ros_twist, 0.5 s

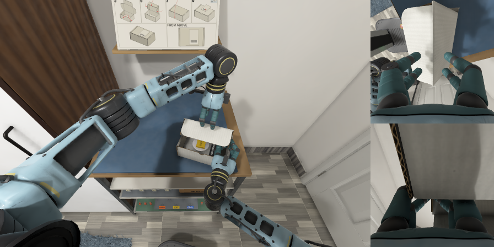R 523 -64 119, 99 -14 -2, 14 99 3, 0, tips 19 -6 130, 19 6 130, -19 6 130, -19 -6 130. L 534 27 229, -3 1 -100, 99 -10 -3, 43, tips 18 30 131, 19 -29 131, -19 -29 131, -19 30 131. Base. Head 14 48. Camera 130 19 646, 65 16 -74, 24 -97 0

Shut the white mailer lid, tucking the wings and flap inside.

right_twist: {linear: {x: 0.000, y: 0.000, z: 0.000}, angular: {x: 0.00, y: 0.00, z: 0.00}}
right_gripper: {position: 0.000}
right_thumb: {thumb_x: 0.000, thumb_y: 0.000, thumb_z: 0.000}
right_index: {index_x: 0.000, index_y: 0.000, index_z: 0.000}
right_middle: {middle_x: 0.000, middle_y: -0.002, middle_z: 0.000}
right_ring: {ring_x: 0.000, ring_y: 0.000, ring_z: 0.002}
left_twist: {linear: {x: -0.009, y: -0.001, z: -0.056}, angular: {x: 0.00, y: -0.01, z: 0.02}}
left_gripper: {position: 0.043}
left_thumb: {thumb_x: 0.000, thumb_y: 0.000, thumb_z: 0.000}
left_index: {index_x: 0.000, index_y: 0.000, index_z: 0.000}
left_middle: {middle_x: 0.000, middle_y: 0.000, middle_z: 0.000}
left_ring: {ring_x: 0.000, ring_y: 0.000, ring_z: 0.000}
cmd_vel: {linear: {x: 0.000, y: 0.000}, angular: {z: 0.000}}
head: {pan: 0.00, tilt: 0.00}
